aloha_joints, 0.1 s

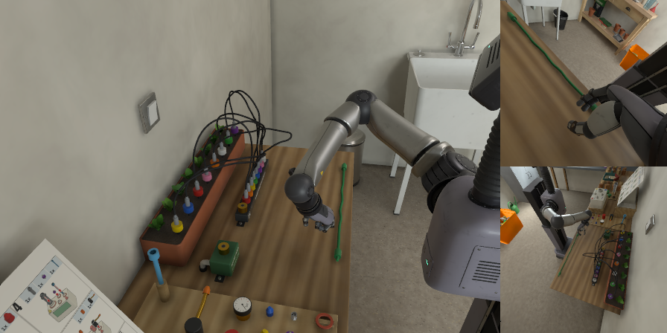R joints 117 42 56 118 110 95 61, 373 -170 83, 31 -26 -91, -94 -23 -26, 29, tips 13 19 104, 20 60 105, 5 60 105, -8 34 55. Torso joints 731. Base. Camera 328 625 808, 22 -80 -56, -97 -23 -5
[2.037, 0.740, 0.978, 2.057, 1.923, 1.650, 1.063, 0.35, 0.013, 0.019, 0.104, 0.020, 0.060, 0.105, 0.005, 0.060, 0.105, -0.008, 0.034, 0.055, 0.731, 0.000, 0.000, 0.000]

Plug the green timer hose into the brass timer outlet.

[1.981, 0.855, 1.013, 2.065, 2.105, 1.573, 1.044, 0.36, 0.013, 0.018, 0.104, 0.020, 0.060, 0.105, 0.005, 0.060, 0.105, -0.008, 0.034, 0.055, 0.731, 0.000, 0.000, 0.000]
